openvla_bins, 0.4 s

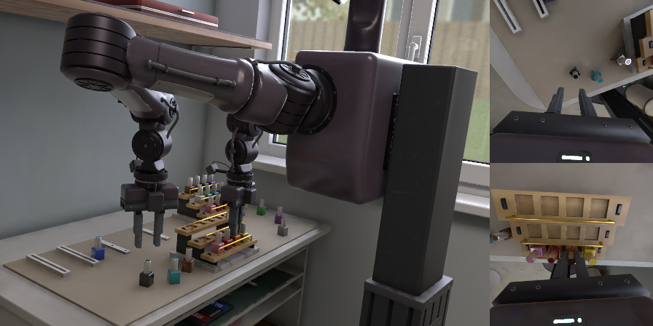R -26 172 1204, -9 98 18, 43 -12 89, 13. L -206 164 973, -8 98 18, 88 -1 47, 29. Base. Camera 470, 9 -98 -18

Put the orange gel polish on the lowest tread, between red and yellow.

128 130 129 128 130 128 65 128 128 128 128 128 128 67 128 128 128
